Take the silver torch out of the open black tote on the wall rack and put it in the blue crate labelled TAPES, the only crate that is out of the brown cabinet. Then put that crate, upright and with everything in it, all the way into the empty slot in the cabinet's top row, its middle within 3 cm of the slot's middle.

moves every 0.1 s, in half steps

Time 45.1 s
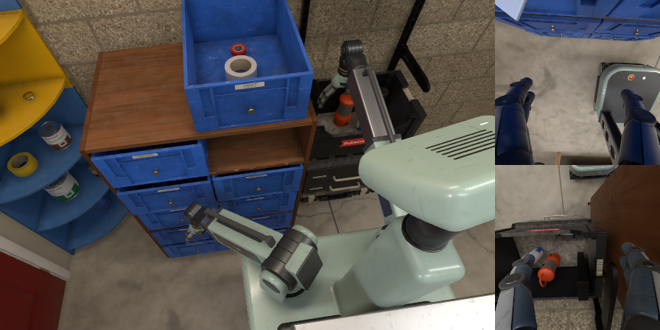C557 R587734479500600500401500487126t500425646i512574647m488574647e590679455 L445821369500600500599500513126t500575645i512426647m488426647e463748356

R500498500 L500498500
Rt500498499i500503499m500503499
Rt500490494i500510495m500510495
Rt500481487i500520488m500520488
Rt500477483i500524485m500524485
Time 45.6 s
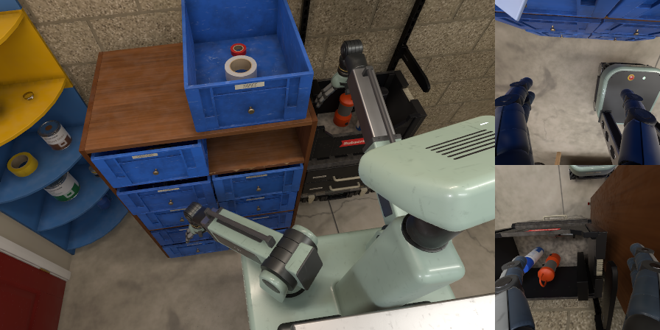C557 R587734479500600500401500487126t500412637i512587640m488587640e590679455 L445821369500600500599500513126t500575645i512426647m488426647e463748356

Rt500482485i500519486m500519486
Rt500490491
hold
hold
R502500500500504500500
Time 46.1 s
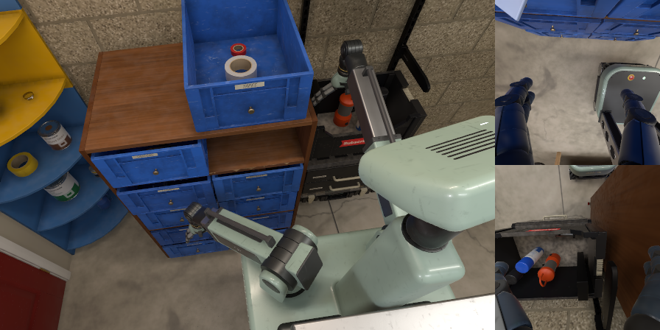C557 R587734479500600500401500487126t500398626i512600630m488600630e590679455 L445821369500600500599500513126t500575645i512426647m488426647e463748356

R502500500500524500500
R502500500500552500500
R500498500500586500500
R500498500500614500500
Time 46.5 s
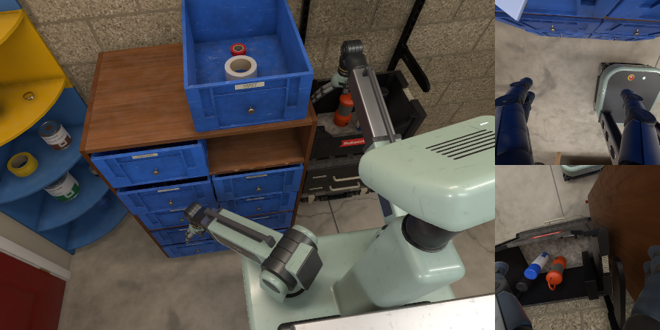C557 R587734479500600500400500509126t500398625i512600630m488600630e590679455 L445821369500600500599500513126t500575645i512426647m488426647e463748356

R500498500500634500500
R500498500500642500500
R500498500500646500500
R500498500500646500500
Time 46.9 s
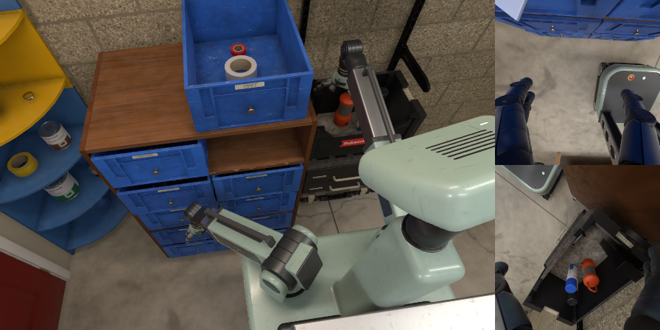C557 R587734479500600500425500567126t500398625i512600630m488600630e590679455 L445821369500600500599500513126t500575645i512426647m488426647e463748356

R502498500500648500500
R502500500500648500500
R502500500500648500500
R500500500500646500500
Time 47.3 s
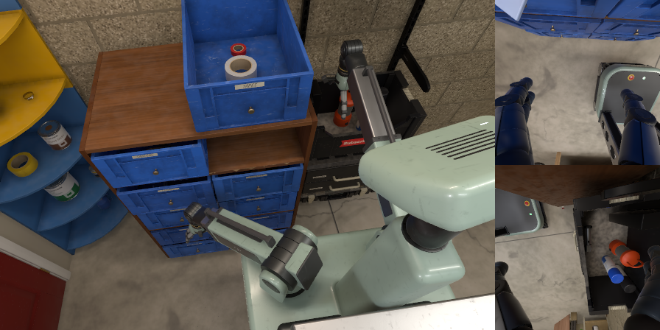C557 R587734479500600500496500600126t500398625i512600630m488600630e590679455 L445821369500600500599500513126t500575645i512426647m488426647e463748356

R500498500500636500500
R502500502500622500500
R509508507500600500500
R519520514500578500500
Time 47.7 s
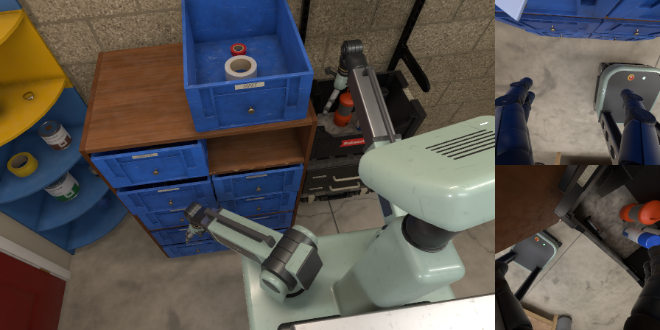C557 R587734479500600500568500573126t500398625i512600630m488600630e591679455 L445821369500600500599500513126t500575645i512426647m488426647e463748356

R536536525500564500500
R551552534502556500500
R564566545502554500500
R571574550500554500500
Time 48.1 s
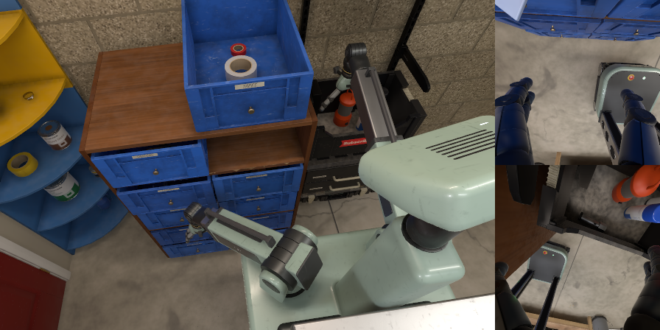C557 R594741484500600500588500547126t500398625i512600630m488600630e596685459 L445821369500600500599500513126t500575645i512426647m488426647e463748356

R573578552500552500500
R570574548500548500500
R560564541500544500500
R549552534502538500500
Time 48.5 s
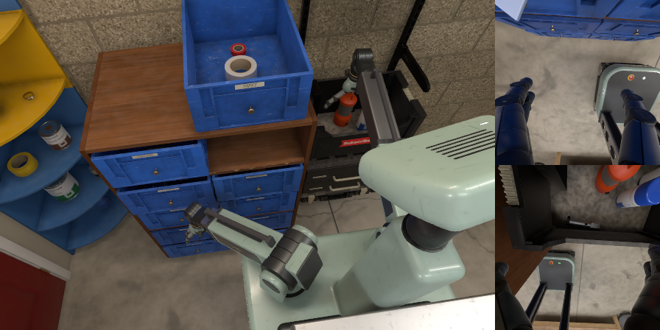C557 R605753492500600499598500521126t500398625i512600630m488600630e605695467 L445821369500600500599500513126t500575645i512426647m488426647e463748356

R536536525502530500500
R526526518502522498500
hold
R506506505500506500500
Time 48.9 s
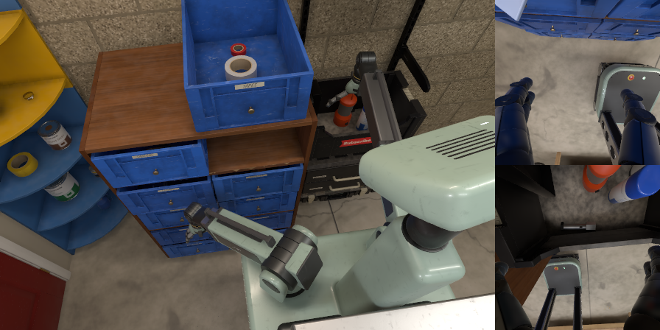C557 R609759495500600500600500507126t500398625i512600630m488600630e609699470 L445821369500600500599500513126t500575645i512426647m488426647e463748356

hold
hold
hold
R502500500 L500500500
R502506500e500508500 L500508500e500510500
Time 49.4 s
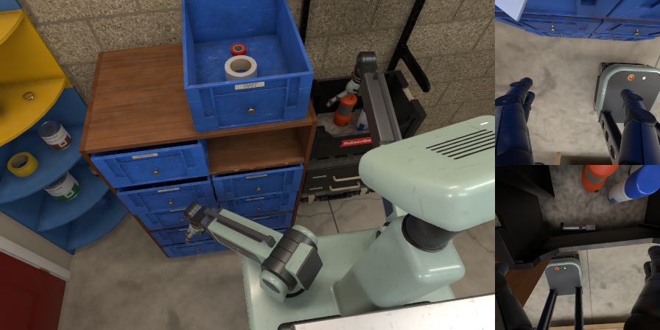C557 R610759496500600500600500507126t500398625i512600630m488600630e609699471 L445821369500600500599500513126t500575645i512426647m488426647e463748356

R502518500e500518500 L500518500e500520500
R500530500e498532500 L502530500e500532500
R500542500e498544500 L500540500e500542500
R500554500e498554500 L500552500e500554500
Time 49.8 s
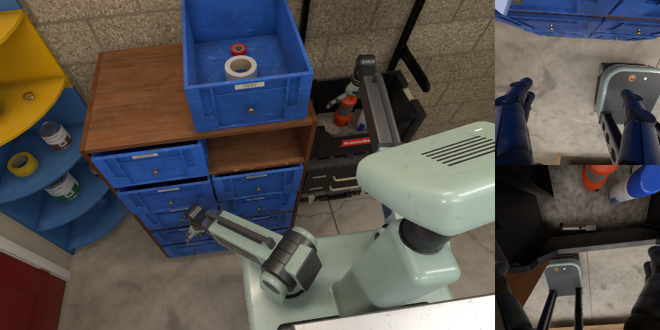C557 R610763496500600500600500507126t500398625i512600630m488600630e610704471 L445825369500600500599500513126t500575645i512426647m488426647e463753356

R500562500e498562498 L500564500e498562502
R500568500e498568498 L500568500e500568500
R500564500e500564498 L500564500e500564500
R500558500e500558498 L500556500e502558502
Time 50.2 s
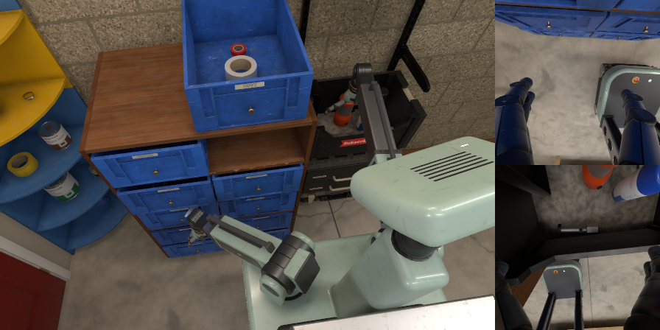C557 R610773496500600500600500507126t500398625i512600630m488600630e610714471 L445836369500600500599500513126t500575645i512426647m488426647e463763356

R500554498e500556498 L502554500e500554500
R500552498e500554498 L502552500e502554500
R500554500e500556500 L500554500e500556500
R500556500e500558500 L500556500e500558500
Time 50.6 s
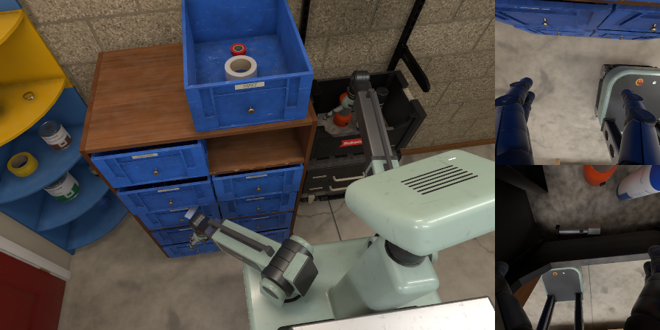C557 R610781495500600500600500507126t500398625i512600630m488600630e609722470 L445843369500600500599500513126t500575645i512426647m488426647e463771356

R502560500e500560500 L500558500e500560500
R502554500e500556500 L500554500e500556500
R502554500e500556500 L500554500e500556500
R500556500e498558500 L500556500e500558500
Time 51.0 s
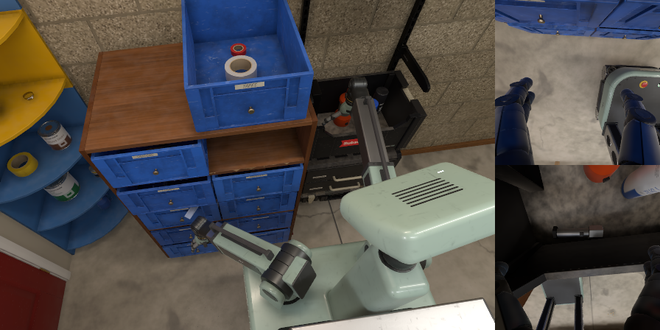C557 R610791495500600500600500507126t500398625i512600630m488600630e610731470 L445853369500600500599500513126t500575645i512426647m488426647e463780356

R500558500e498560500 L500558500e500560500
R500560500e498560500 L500558500e500560500
R500556500e498556500 L500554500e500556500
R500552500e500552500 L500550500e500552500
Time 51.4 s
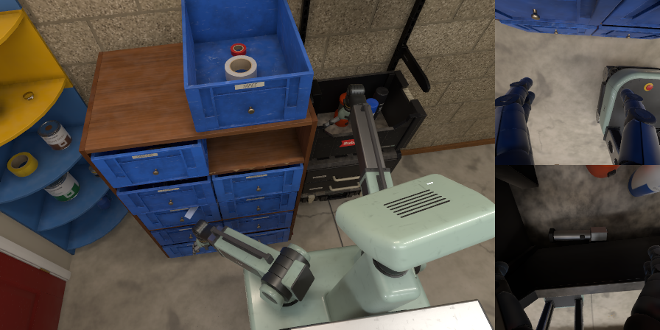C557 R610800495500600500600500507126t500398625i512600630m488600630e610741470 L445862369500600500599500513126t500575645i512426647m488426647e463790356

R500548500e500550500 L500548500e500550500
R500550500e500552500 L500552500e500554500
R500554500e500556500 L500556500e500558500
R500558500e500560500 L502558500e500560500
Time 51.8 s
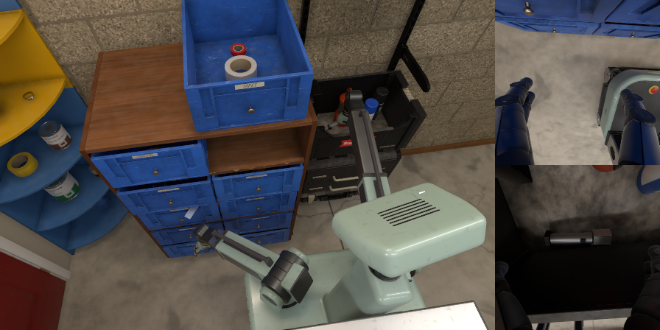C557 R610809495500600500600500507126t500398625i512600630m488600630e609749470 L445871369500600500599500513126t500575645i512426647m488426647e463798356

R500560500e500562500 L502560500e500560500
R500558500e500560500 L500556500e500558500
R502550500e500554500 L500550500e500554500
R502540500e500544500 L500540500e500544498
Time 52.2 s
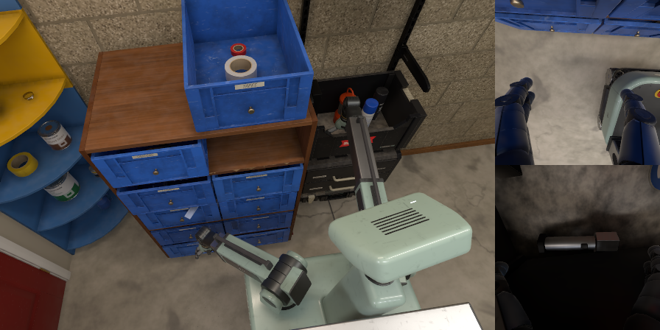C557 R610818495500600500600500507126t500398625i512600630m488600630e609758470 L445880369500600500599500513126t500575645i512426647m488426647e463807356

R502528500 L500528500
hold
hold
hold
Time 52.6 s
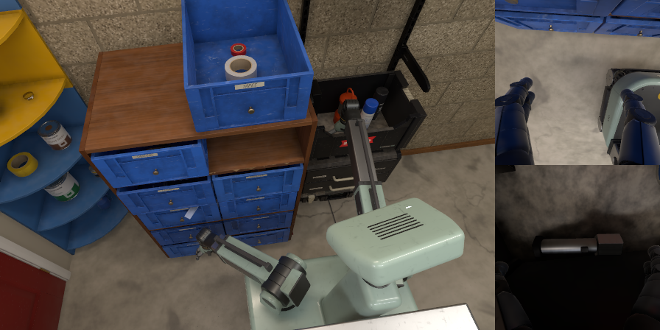C557 R610821495500600500600500507126t500398625i512600630m488600630e610762470 L445883369500600500599500513126t500575645i512426647m488426647e463811356

hold
hold
hold
R500510500500502500500
R502522500
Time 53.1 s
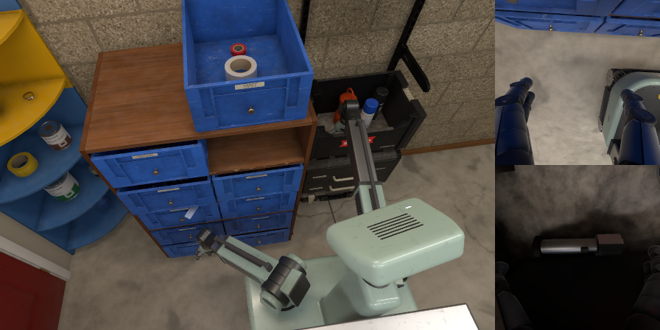C557 R610822495500600500600500506126t500398625i512600630m488600630e610762470 L445884369500600500599500513126t500575645i512426647m488426647e463811356

R504536502500504500500
R504544502500504500500
R504548502
R502546502
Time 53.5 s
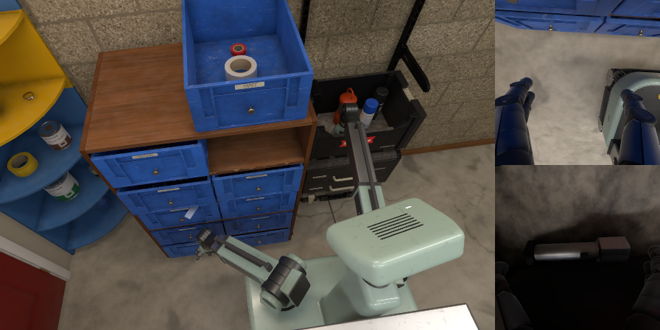C557 R610828496500600500600500505126t500398625i512600630m488600630e610768471 L445884369500600500599500513126t500575645i512426647m488426647e463811356

R502542502500502500500
R502534500
R500522500
R500514500
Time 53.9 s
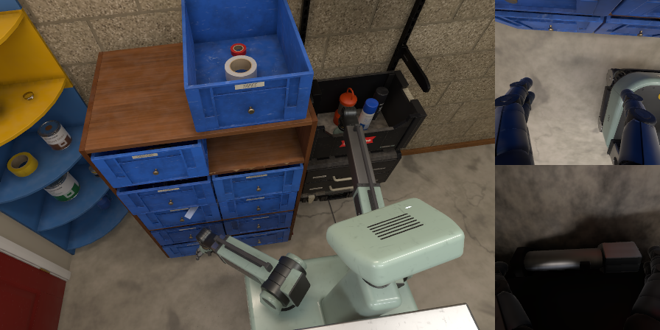C557 R611834496500600500600500504126t500398625i512600630m488600630e610773471 L445884369500600500599500513126t500575645i512426647m488426647e463811356

R500508500
hold
hold
Rt500505504i500494503m500494503
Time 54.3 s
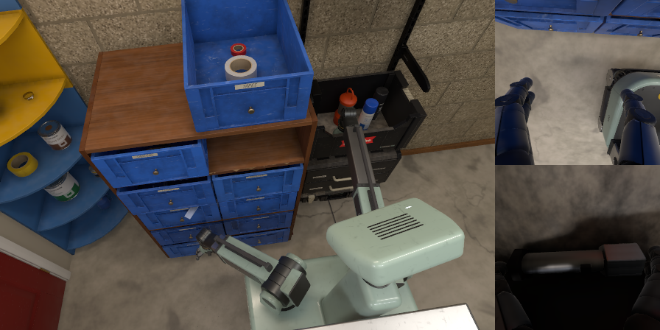C557 R610835496500600500600500504126t500398625i512600630m488600630e610774471 L445884369500600500599500513126t500575645i512426647m488426647e463811356

hold
Rt500505504i500494503m500494503
Rt500504504i500494504m500494504
Ri500500501m500499500
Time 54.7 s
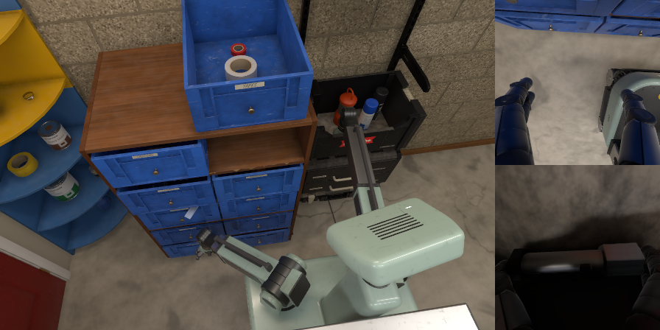C557 R611835496500600500600500504126t500403630i512592635m488592635e610774471 L445884369500600500599500513126t500575645i512426647m488426647e463811356

Rt500501500i500498501m500498501
Rt500502501i500496502m500497502
Ri500494503m500496502
Rt500502502m500496503
Ri500497502m500497502
Rt500503502
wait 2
R500498500
R500492500 L500492500
R500482500e500484498 L500482500e500484500
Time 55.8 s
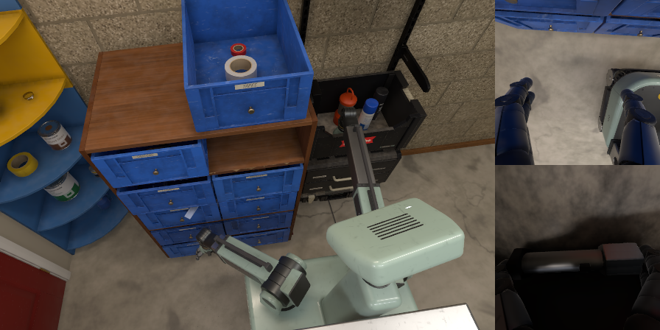C557 R611835496500600500600500504126t500404631i512591635m488590635e610773471 L445884369500600500599500513126t500575645i512426647m488426647e463811356

R500470500e500472498 L500468500e500470500
R500458500e500460498 L500458500e500458500
R500448500t500502502i500497502m500497502e500448498 L500448500e500448500
R500438500t500503502i500496502m500496502e500440500 L500438500e500440500
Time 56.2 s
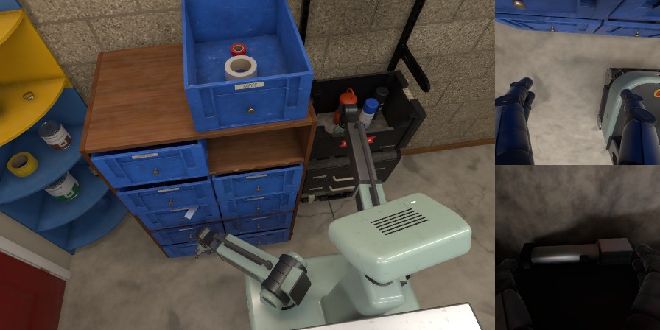C557 R610828496500600500600500504126t500407633i512587638m488587637e610768471 L445877369500600500599500513126t500575645i512426647m488426647e463805356

R500428500t500504503i500496503m500496503e500432498 L500428500e502432498
R502424500t500502502i500498502m500498502e500428498 L500424500e502428498
R502430500i500499502m500499502e500432500 L502430500e502432498
R502432500t500501502i500497502m500498502e500434500 L502432500e502434500
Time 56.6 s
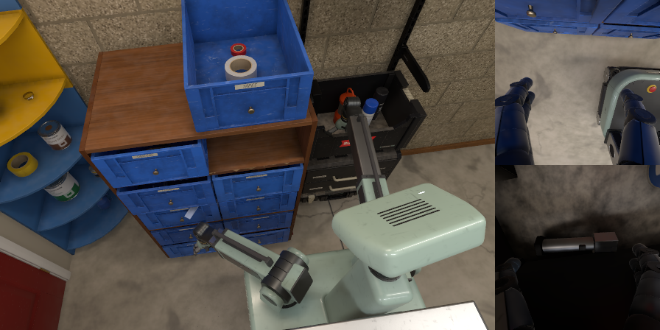C557 R610817496500600500600500504126t500409635i512585640m488585640e610757471 L445865369500600500599500513126t500575645i512426647m488426647e463795356

R500506500t500503503i500496503m500496503e500504500 L500506500e498502502
Rt500504503i500495503m500495503e500526500 Le498526500
Rt500506504i500496503m500495503e500536500 Le500536500
Rt500505504i500495503m500495503
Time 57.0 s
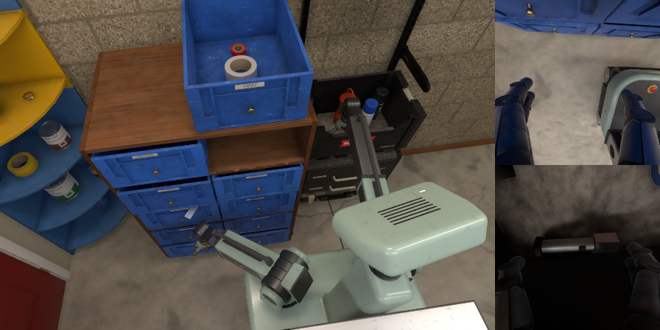C557 R610819496500600500600500504126t500414639i512580643m488580643e610758471 L445868369500600500599500513126t500575645i512426647m488426647e463795356

R500498500t500505503i500495503m500495503
Rt500506504i500494503m500495503
Rt500506503i500495502m500495502
Rt500505503i500495501m500495501
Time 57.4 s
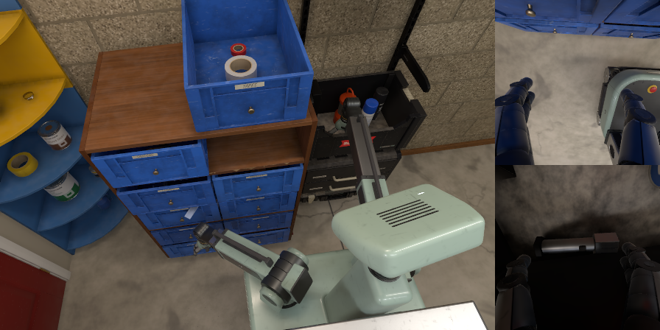C557 R610819496500600500600500504126t500421643i512573647m488573647e610758471 L445868369500600500599500513126t500575645i512426647m488426647e463795356

Rt500505502i500494500m500495500
Rt500505502m500495500
Rt500505501i500496500m500495500
Rt500506501i500495500m500495500
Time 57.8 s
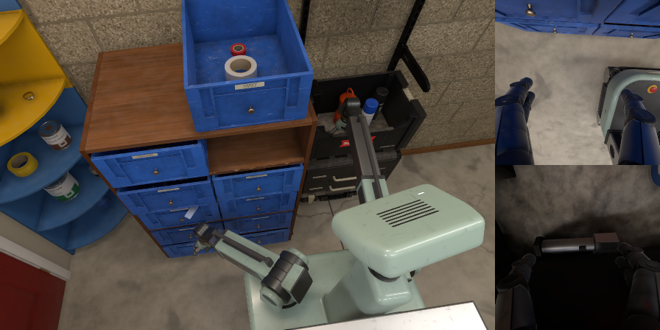C557 R610819496500600500600500504122t500427646i512567647m488566647e610758471 L445868369500600500599500513126t500575645i512426647m488426647e463795356

Rt500505500i500495500m500496500
Rt500504500i500496500m500496500
Rt500504500i500496500m500496500
Rt500504500i500496500m500496500
Rt500504500i500496500m500496500
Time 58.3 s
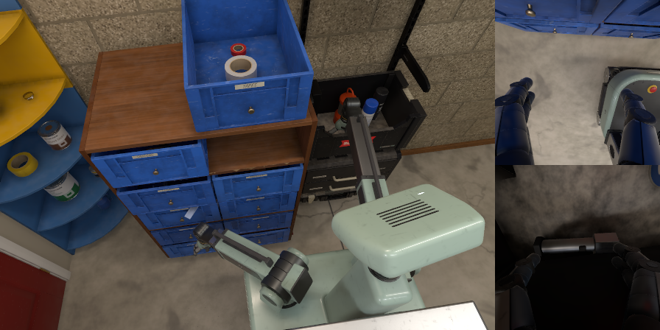C557 R610819496500600500600500504109t500434646i512560647m488561647e610758471 L445868369500600500599500513126t500575645i512426647m488426647e463795356

Rt500504500i500496500m500496500
Rt500504500i500495500m500496500
Rt500504500i500495500m500496500
Rt500504500i500495500m500495500
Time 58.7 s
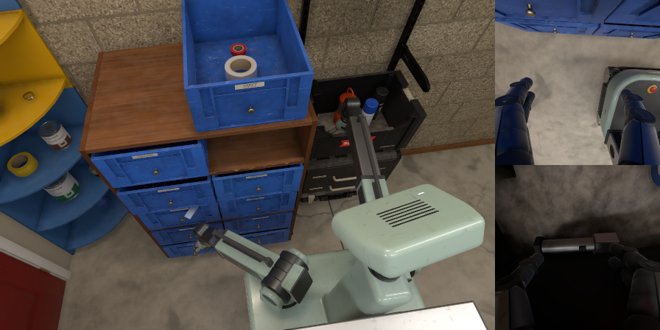C557 R610819496500600500600500504099t500439646i512555647m488556647e610758471 L445868369500600500599500513126t500575645i512426647m488426647e463795356

Rt500504500i500495500m500495500
Rt500504500i500495500m500495500
Rt500504500i500495500m500495500
Rt500504500i500495500m500495500
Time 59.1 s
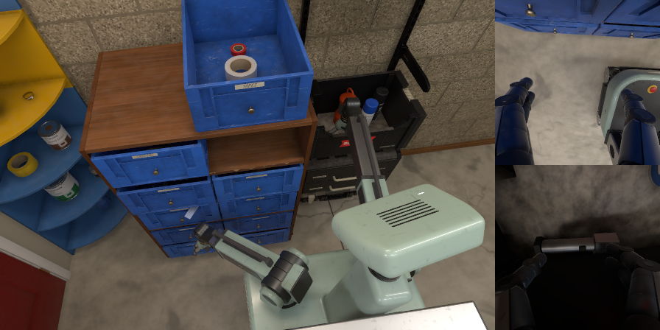C557 R610819496500600500600500504088t500444646i512549647m488550647e610758471 L445868369500600500599500513126t500575645i512426647m488426647e463795356

Rt500504500i500495500m500495500
Rt500504500i500495500m500495500
Rt500504500i500495500m500495500
Rt500505500i500495500m500495500
